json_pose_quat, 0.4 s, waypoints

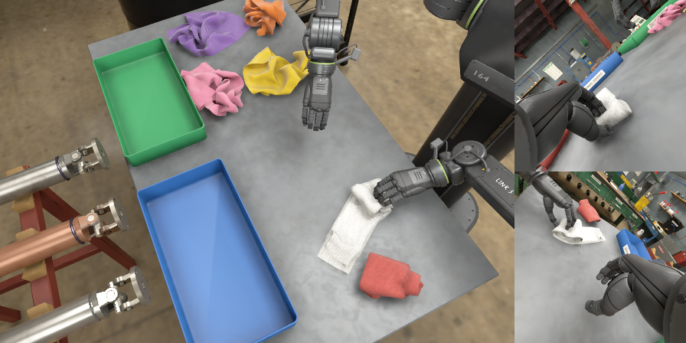R 358 -300 922, 0 0 -100, 79 62 0, 40, tips 13 13 104, 17 66 105, 4 66 106, -10 66 102, -23 68 92. L 376 -72 843, 38 -25 -89, -75 49 -45, 22, tips 13 -21 104, 17 -55 106, 4 -56 105, -10 -56 103, -23 -58 92. Base. Camera 853 2 1679, -32 -36 -88, -70 71 -3
{"right": {"position": [0.358, -0.300, 0.922], "rotation": [0.001, -0.438, -0.899, -0.001], "gripper": 0.040, "thumb": [0.013, 0.013, 0.104], "index": [0.017, 0.066, 0.105], "middle": [0.004, 0.066, 0.106], "ring": [-0.010, 0.066, 0.102], "little": [-0.023, 0.068, 0.092]}, "left": {"position": [0.376, -0.072, 0.843], "rotation": [0.110, -0.464, 0.855, -0.205], "gripper": 0.022, "thumb": [0.013, -0.021, 0.104], "index": [0.017, -0.055, 0.106], "middle": [0.004, -0.056, 0.105], "ring": [-0.010, -0.056, 0.103], "little": [-0.023, -0.058, 0.092]}, "base": [0.000, 0.000, 0.000]}

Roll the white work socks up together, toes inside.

{"left": {"position": [0.378, -0.073, 0.841], "rotation": [0.111, -0.464, 0.854, -0.205], "gripper": 0.007, "thumb": [0.013, -0.028, 0.105], "index": [0.017, -0.044, 0.106], "middle": [0.004, -0.048, 0.105], "ring": [-0.010, -0.046, 0.102], "little": [-0.024, -0.050, 0.092]}}
